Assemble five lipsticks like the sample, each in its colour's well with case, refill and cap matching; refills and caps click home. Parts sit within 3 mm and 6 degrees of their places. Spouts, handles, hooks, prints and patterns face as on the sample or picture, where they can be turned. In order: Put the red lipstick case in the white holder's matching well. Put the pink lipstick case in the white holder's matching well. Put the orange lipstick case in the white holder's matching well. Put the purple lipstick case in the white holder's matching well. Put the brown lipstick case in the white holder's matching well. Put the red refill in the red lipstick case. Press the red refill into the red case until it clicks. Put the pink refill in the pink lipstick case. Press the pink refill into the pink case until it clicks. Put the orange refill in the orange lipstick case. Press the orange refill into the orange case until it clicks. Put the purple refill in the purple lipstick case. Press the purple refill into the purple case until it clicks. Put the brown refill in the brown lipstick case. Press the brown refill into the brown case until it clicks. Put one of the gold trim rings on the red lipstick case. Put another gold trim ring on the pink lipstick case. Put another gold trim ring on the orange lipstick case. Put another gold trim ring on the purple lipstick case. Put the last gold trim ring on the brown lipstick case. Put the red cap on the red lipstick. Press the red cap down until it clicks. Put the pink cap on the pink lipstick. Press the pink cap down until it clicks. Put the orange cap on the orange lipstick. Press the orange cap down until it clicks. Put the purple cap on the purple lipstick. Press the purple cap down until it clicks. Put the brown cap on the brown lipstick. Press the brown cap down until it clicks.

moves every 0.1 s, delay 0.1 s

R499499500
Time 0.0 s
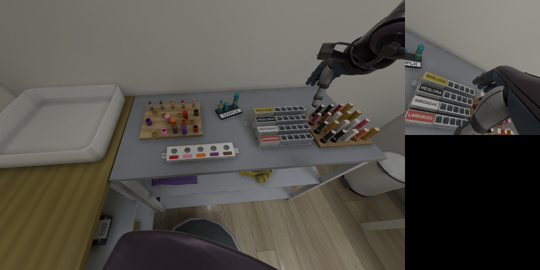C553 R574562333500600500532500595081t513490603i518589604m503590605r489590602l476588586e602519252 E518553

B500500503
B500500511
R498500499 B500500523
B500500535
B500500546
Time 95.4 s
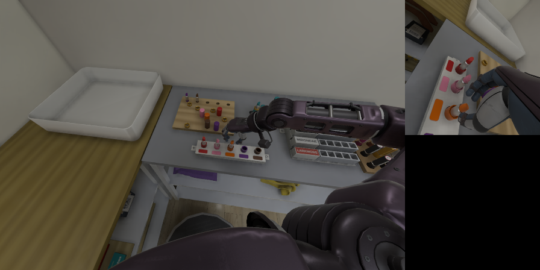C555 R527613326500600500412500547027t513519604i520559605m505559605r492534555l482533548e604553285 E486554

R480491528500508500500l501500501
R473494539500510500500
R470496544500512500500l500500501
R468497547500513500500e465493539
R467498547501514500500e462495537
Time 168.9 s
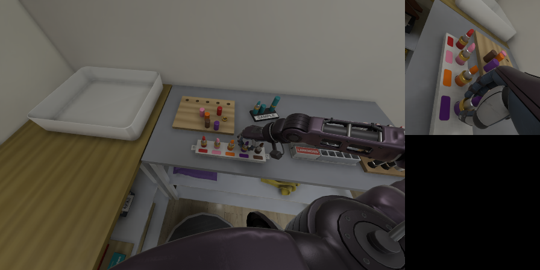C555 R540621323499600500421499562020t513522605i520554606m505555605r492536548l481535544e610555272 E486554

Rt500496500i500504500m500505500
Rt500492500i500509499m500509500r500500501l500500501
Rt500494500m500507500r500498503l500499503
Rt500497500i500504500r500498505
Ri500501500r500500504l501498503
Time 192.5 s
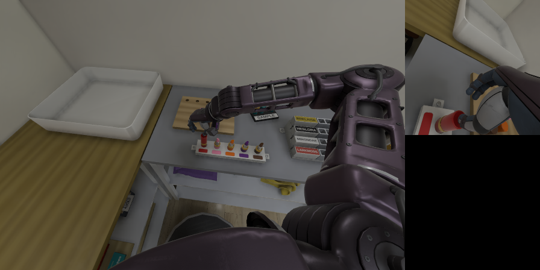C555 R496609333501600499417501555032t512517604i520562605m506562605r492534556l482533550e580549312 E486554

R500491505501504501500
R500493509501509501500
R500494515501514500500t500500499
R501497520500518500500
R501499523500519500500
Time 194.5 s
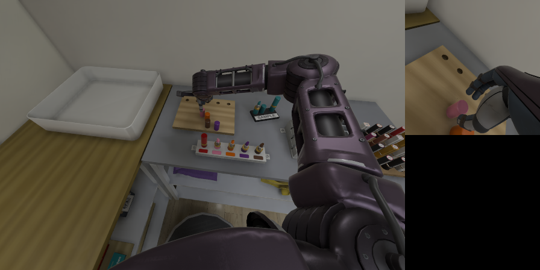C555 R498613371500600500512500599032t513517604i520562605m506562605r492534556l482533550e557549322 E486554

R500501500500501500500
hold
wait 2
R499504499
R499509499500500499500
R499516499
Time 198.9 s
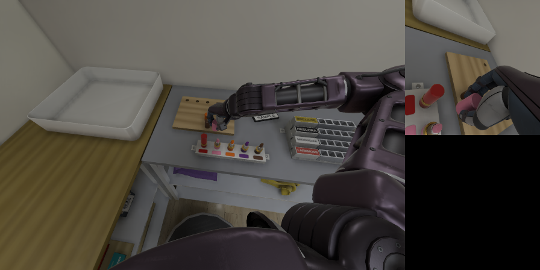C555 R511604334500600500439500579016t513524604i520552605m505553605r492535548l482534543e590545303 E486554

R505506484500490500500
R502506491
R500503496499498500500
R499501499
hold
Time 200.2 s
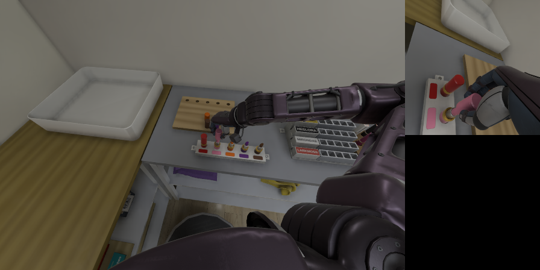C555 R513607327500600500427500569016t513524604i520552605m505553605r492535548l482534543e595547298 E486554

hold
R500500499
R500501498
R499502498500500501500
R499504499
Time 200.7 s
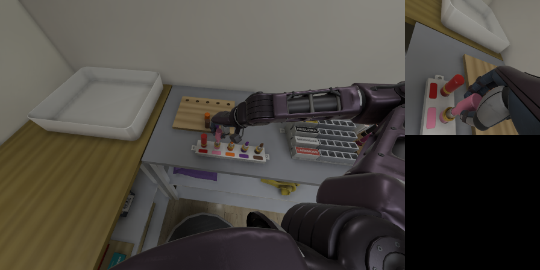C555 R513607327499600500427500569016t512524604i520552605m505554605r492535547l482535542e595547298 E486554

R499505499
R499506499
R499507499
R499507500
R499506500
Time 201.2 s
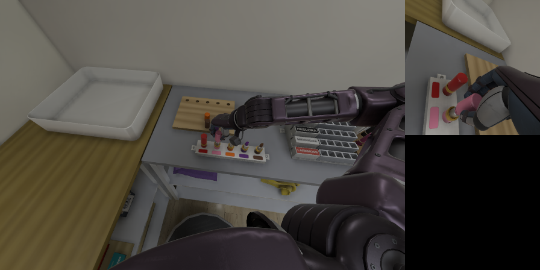C555 R513609327499600500427499569016t512524604i520552605m505554605r492535547l482535542e595549298 E486554

R499506499
R499506499
R500506499
R500506500
R500506500
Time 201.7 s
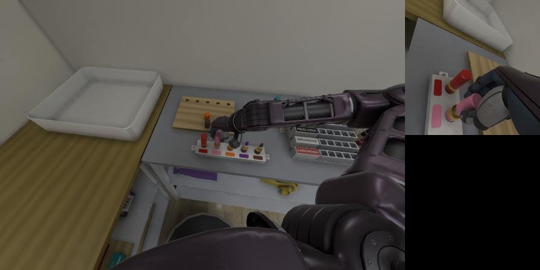C555 R513613327499600500427499569016t512524604i520552605m505554605r492535547l482535542e594550299 E486554

R499506500
R499506499
R499506499
R499505499
hold
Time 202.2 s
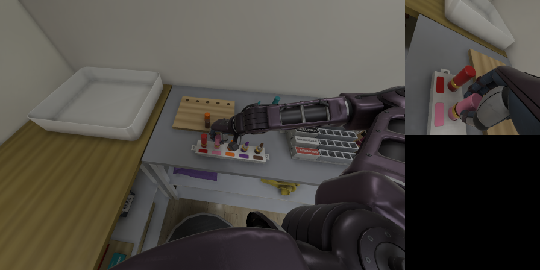C555 R513616327499600500427499569016t512524604i520552605m505554605r492535547l482535542e594552299 E486554

Rt502516496m500493498r499501500
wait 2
Rt501509498i499496499m500496499
Rt500501500i500499500m500499500
Rt500498500i500502500m500502500r501500500
Rt500496500i500504500m500504500
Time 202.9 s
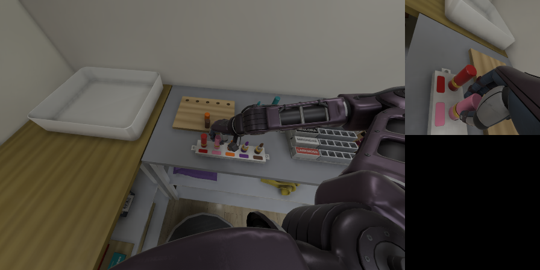C555 R513616327499600500427499569018t512523604i520553605m505554605r491536547l482535542e594552299 E486554

Rt500494500i500509500m500507500r500499501l500500501
Rt501494500m500506500r499500503l500499503
Rt501498500i500505500r500499504l501498505
Ri500501500l500499503
R499498500r500498503l501498503e499495500
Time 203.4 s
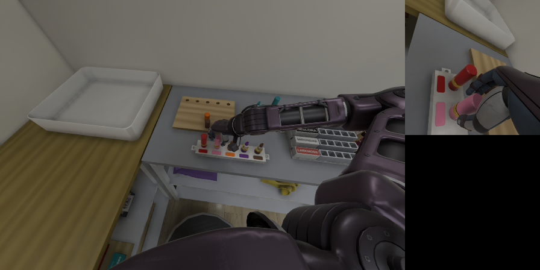C555 R513617327499600500427499569032t512516605i520562605m505561605r491536550l482534545e594552299 E486554

R499494500r500499504l500499503
R499487500r500499504
R499481499r500500502
R497479502r500500501l500500501
R492481507500500499500
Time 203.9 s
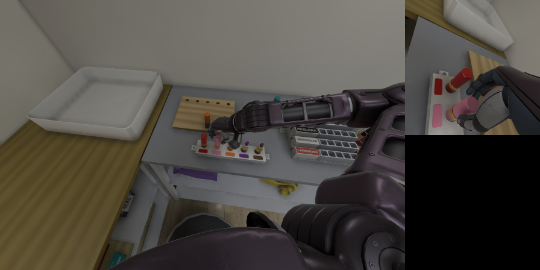C555 R513612327498600500427499569032t512517605i520562605m505562605r492534555l482533549e594549299 E486554

R489487510
R489495510501500499500
R493501506501500499500
R497505503
R500506501
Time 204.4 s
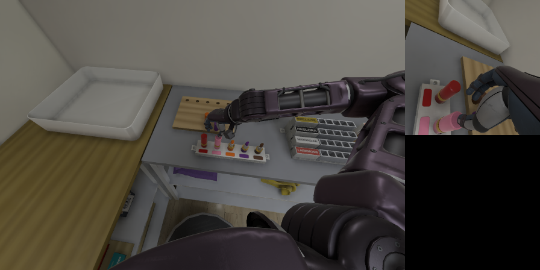C555 R510607331500600500427500569032t512517605i520562605m505562605r492534555l482533550e591546302 E486554

R500508500
R500509499
R500511499
R500511500t500499500
hold
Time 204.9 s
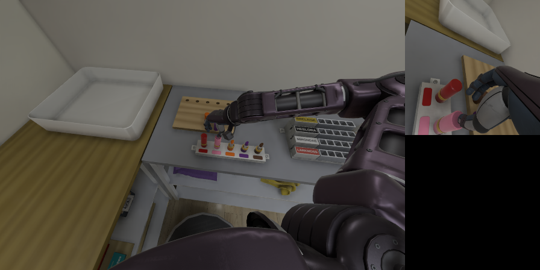C555 R510609332500600501427500569031t512518604i520562605m505562605r492534555l482533550e590547304 E486554

R500511501t501498501
hold
Rt502498502
R501510501
R501504501
R500497501
R499493504
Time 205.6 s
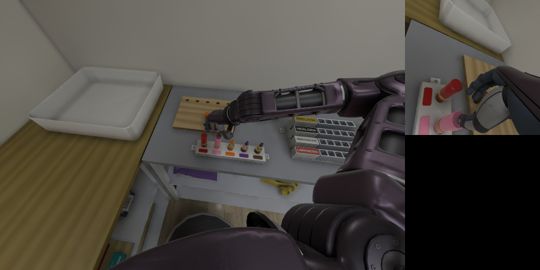C555 R510609332501600500427501569031t512518604i520562605m505562605r492534555l482533550e590547304 E486554

R498490509
R495492521t500501500e492491506
R492497535t499501499
R490504547500500500500
R490508553
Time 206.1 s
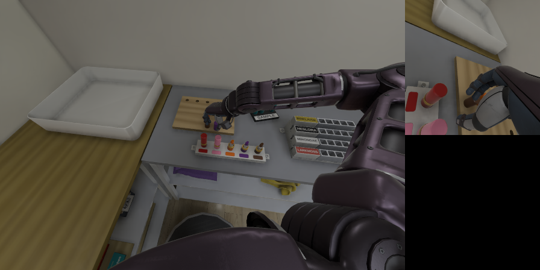C555 R508606340500600500427500569032t513517605i520562605m505562605r492534555l482533550e587543305 E486554

R490512551
R491515545e474503518
R493515531
R496513517
R499508506
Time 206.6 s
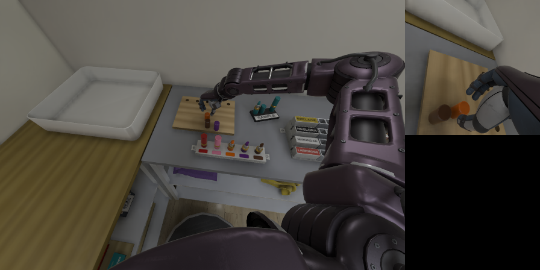C555 R504612362500600500427500568032t513517604i520562605m505562605r492534555l482533550e575544314 E486554

R500503501
hold
hold
R499504499
R500509499
R500515499
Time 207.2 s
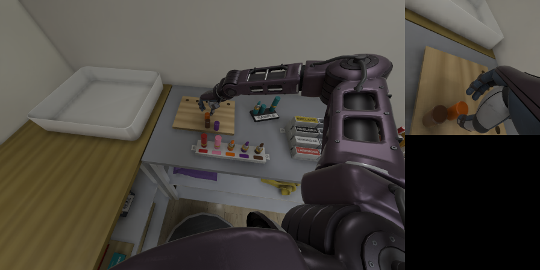C555 R504614364500600500427500569032t513517604i520562605m505562605r492534555l482533550e574546315 E486554

R499519499
R499518499
R499514498
hold
hold
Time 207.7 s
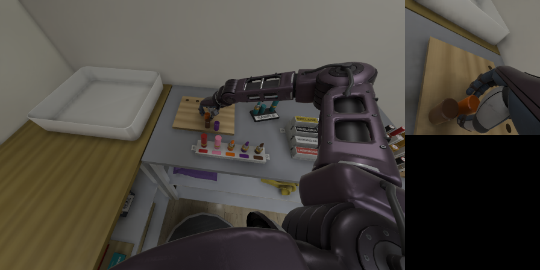C555 R504622364500600500427500569032t513517604i520562605m505562605r492534555l482533550e573550316 E486554

hold
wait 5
Rt500505500i500494500m500495500
hold
Ri500494500m500495500
Rt500504500i500494500m500494500
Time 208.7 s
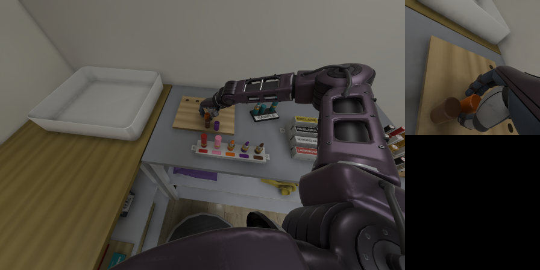C555 R504623364500600500427500569025t513520604i520557606m505558605r492534555l482533550e573551316 E486554

Rt500504500i500494500m500495500
Rt500501500i500494500m500494500
Rt500504499i499498499m500498499
Rt501511497i499496498m500496498r500500498l501501499
Rt502518495i499494498m500495497l501500498
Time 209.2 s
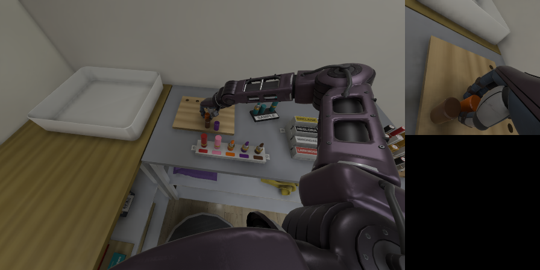C555 R504623364500600500427500569019t512521605i520551606m505553606r492534555l482533550e573551316 E486554

Ri499493498m499493497r500500497l501500498
R500496499t502517495i498491497m499491496l501500498
R500490499r500500498l501500498
R500481498r500500498l500500498
R500470496m500492497r500500498l500500498
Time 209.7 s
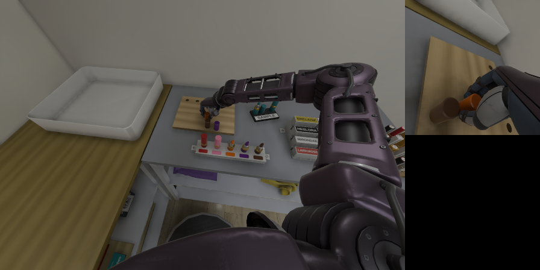C555 R504622364500600500427500569016t513523604i520552606m505553605r492534552l483533547e573550316 E486554

R506465487e516481489
R515466473t501517495r500500498l500500498e527482481
R523473460e536487473
R527480453
R529487450r500501499l500501499
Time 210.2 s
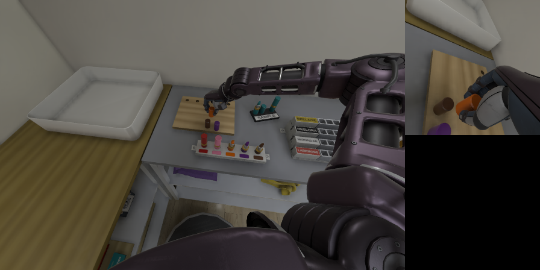C555 R509607355500600501427499569016t512523604i520552605m505553605r492534549l482533544e583543309 E486554

R529492449
R527497451
R525502455
R520506463r499501499l500501499
R513508476
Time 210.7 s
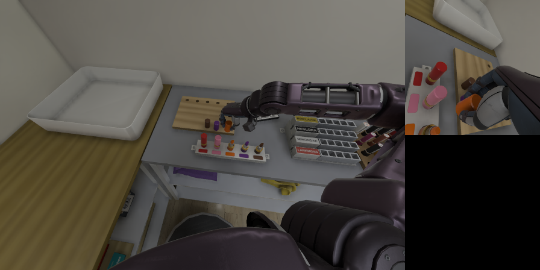C555 R523603332500600501427499569016t512523604i520552605m505553605r492534548l482534543e601547290 E486554

R506507488
hold
hold
hold
hold
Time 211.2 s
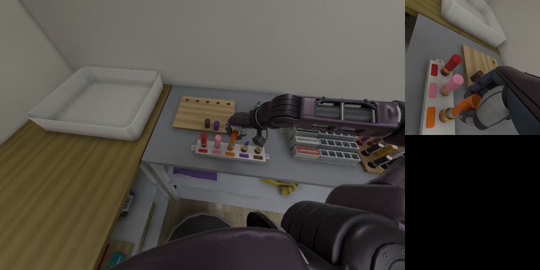C555 R527606325500600500427500569016t512523604i520552605m505553605r491535547l482535543e605550284 E486554

hold
hold
R499501500
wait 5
R499501499500500501500
R499503499
R499505500
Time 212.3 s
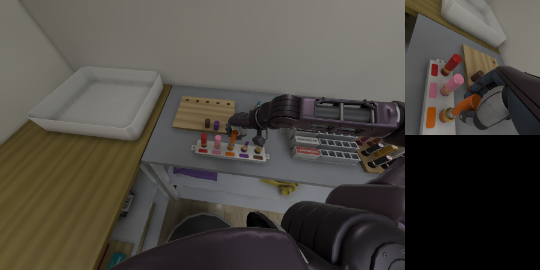C555 R527606325499600500427499569016t512523604i520552605m505553605r491535547l482535543e605550284 E486554

R499506500
R499507500
R499507499
R499506499
R499506499
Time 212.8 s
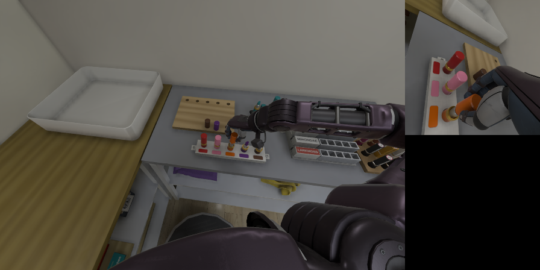C555 R527610325499600500427499569016t512523604i520552605m505553605r491535547l482535543e605551284 E486554

R499506500
R499506500
R499506500
R499506500
R499506500
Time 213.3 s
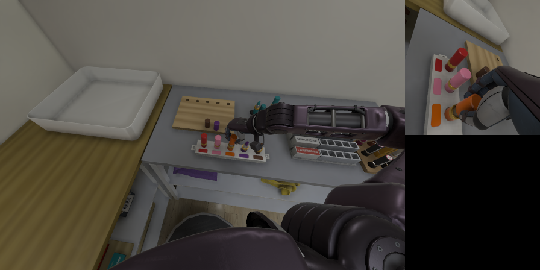C555 R527613325499600500427499569016t512523604i520552605m505553605r491535547l482535543e604551285 E486554

R499506499
R499506499
R500505499
R500503500
R499501500
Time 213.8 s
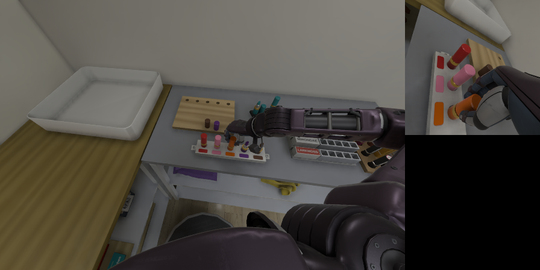C555 R527616325499600500427499569016t512523604i520552605m505553605r491535547l482535543e604552285 E486554

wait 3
Rt501509498i499495499m500496499
Rt501500500i500499500m500499500
Rt500498500i500502500m500502500
Rt500496500i500504500m500504500
Rt500493500i500510500m500509500r500500501l500500501
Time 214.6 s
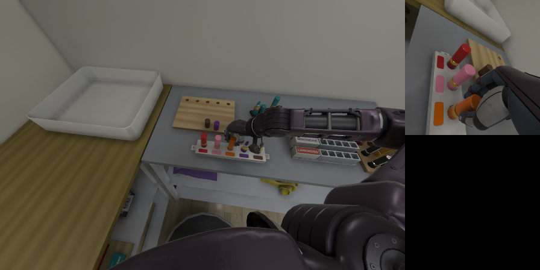C555 R527616326499600500427499569019t512521605i520553606m505554606r491535547l482535543e604552285 E486554

Rl500498504
Rt500498500i500505500m500504500r500499505l500499503
Rr500499504l501498503
R499497499l501499504
R499493499r500500502
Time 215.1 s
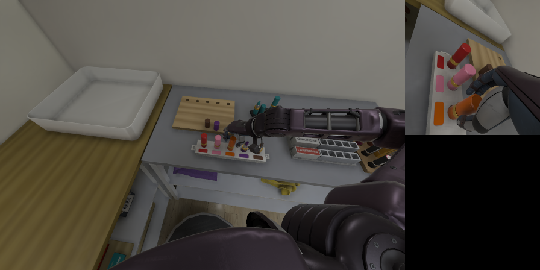C555 R527616325499600500427499569033t512516605i520562606m505562606r491534551l482533546e604552285 E486554

R499487500
R499482500r500500502
R496481502l500500501
R492483506r500500502
R489489509500500499500
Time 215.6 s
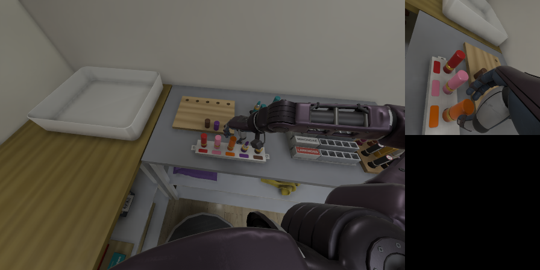C555 R527609326499600500427499569033t512516605i520562606m505562606r491534554l482532549e604551284 E486554

R489496510
R492501507
R496504503
R499506500
R500508499
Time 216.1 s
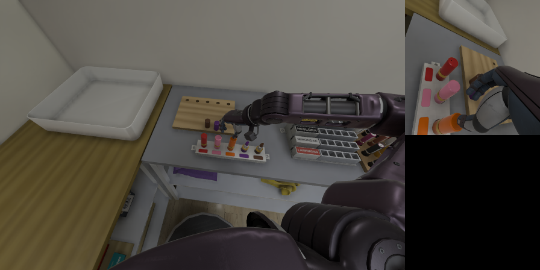C555 R523607329500600500427500569033t512516605i520562606m505562606r491534555l482532550e601549290 E486554

R500509500
R500511500
R500511501t500501500
hold
R501511501
